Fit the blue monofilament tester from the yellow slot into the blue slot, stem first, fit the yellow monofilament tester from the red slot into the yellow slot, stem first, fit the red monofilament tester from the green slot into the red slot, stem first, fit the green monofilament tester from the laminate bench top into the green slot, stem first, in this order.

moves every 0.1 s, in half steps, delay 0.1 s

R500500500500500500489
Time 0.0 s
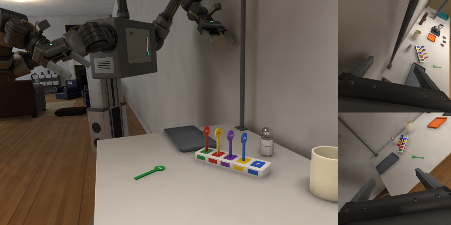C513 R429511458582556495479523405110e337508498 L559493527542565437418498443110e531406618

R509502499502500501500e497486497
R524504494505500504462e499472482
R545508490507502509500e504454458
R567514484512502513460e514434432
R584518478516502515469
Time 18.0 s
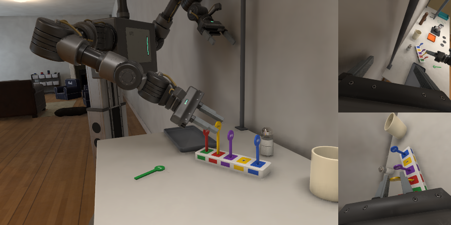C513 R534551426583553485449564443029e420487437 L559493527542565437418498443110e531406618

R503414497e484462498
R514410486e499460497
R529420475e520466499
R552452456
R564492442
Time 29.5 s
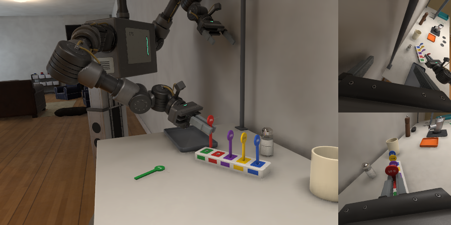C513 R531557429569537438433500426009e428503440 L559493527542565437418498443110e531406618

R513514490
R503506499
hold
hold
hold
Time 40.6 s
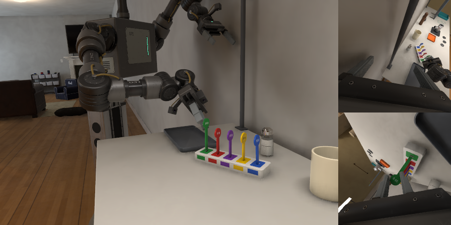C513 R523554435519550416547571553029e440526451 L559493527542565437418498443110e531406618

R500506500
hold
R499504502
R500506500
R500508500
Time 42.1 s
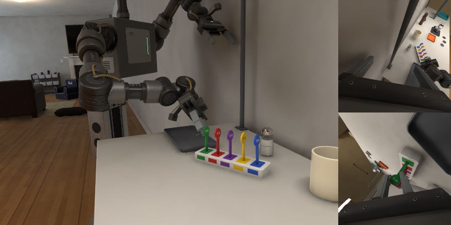C513 R523560435520550416547571553029e441527452 L559493527542565437418498443110e531406618

R500502500500500500512
hold
hold
hold
hold
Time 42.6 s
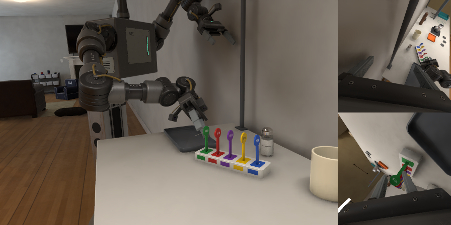C513 R523560434520550416547571553041e441527451 L559493527542565437418498443110e531406618

hold
R498496506
R497490514
R495482524
R493470540e510492497
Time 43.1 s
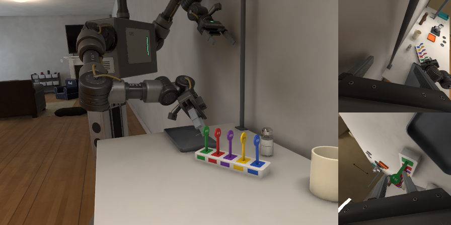C513 R523559436519550416547571553041e441527451 L559493527542565437418498443110e531406618

R492460542497494507500
R494454530490484520500
R498454516485476526500
R500462506485476526500
R502472501489482522500
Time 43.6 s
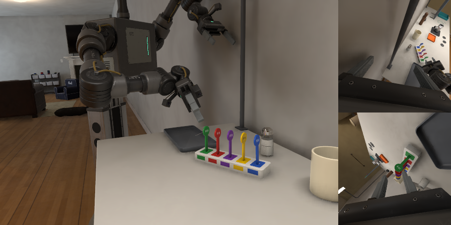C513 R521548444524546415530580552041e442524450 L559493527542565437418498443110e531406618

R503480499491488516500
R502488501494492509500
hold
hold
R498500499500500500500
hold
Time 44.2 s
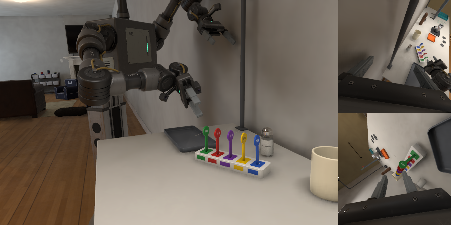C513 R522544444527544414517585549041e441522449 L559493527542565437418498443110e531406618

R494498498499498502500
R485494494497494507500
R469486485493488512500
R449478477488482519500
R434474471486478524500
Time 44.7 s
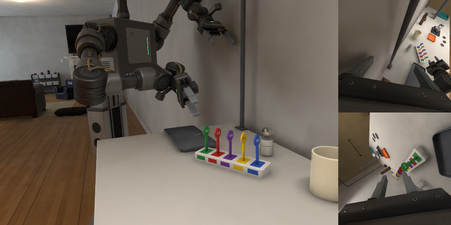C513 R518543443529543415510587548041e437521448 L559493527542565437418498443110e531406618

R432474471485476526500
R441478474487478523500
R460482482491484516500
R478490489494492509500
hold
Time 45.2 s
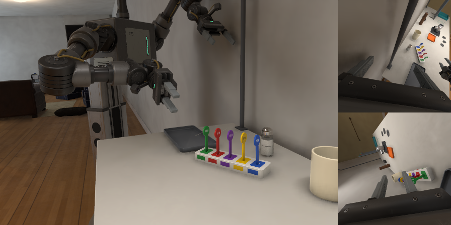C513 R503537436537540416484592536041e416511442 L559493527542565437418498443110e531406618

R500498500499500502500
hold
hold
hold
hold
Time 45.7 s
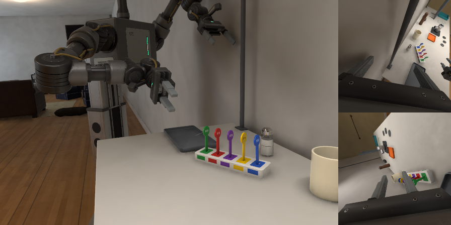C513 R502536435537539416482592535041e415510442 L559493527542565437418498443110e531406618

hold
hold
hold
hold
hold
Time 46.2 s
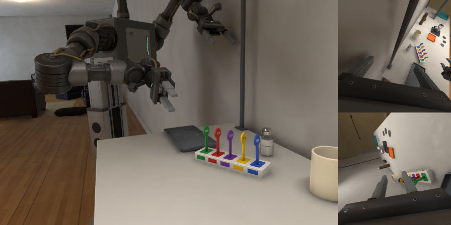C513 R502536435537539416482592535041e415510442 L559493527542565437418498443110e531406618

hold
hold
hold
hold
hold
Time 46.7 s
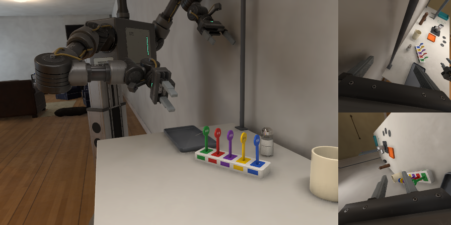C513 R502536435537539416482592535041e415510442 L559493527542565437418498443110e531406618

done
